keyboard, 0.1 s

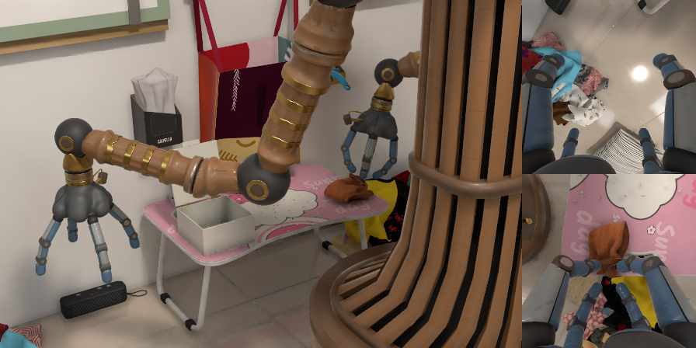R 278 867 2049, -22 97 -13, 21 18 96, 48, tips 0 -34 179, 33 0 178, 0 33 179, -33 0 179. L -406 849 1547, 0 100 0, 85 0 52, 195, tips 0 110 179, 110 0 179, 0 -110 179, -110 0 179. Base. Camera 1197, -1 39 92, 100 2 0

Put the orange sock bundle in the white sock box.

R> r7 s1 k1 j1 z32 thumb 0 -5 0 index 6 0 0 middle 0 6 0 ring -6 0 0
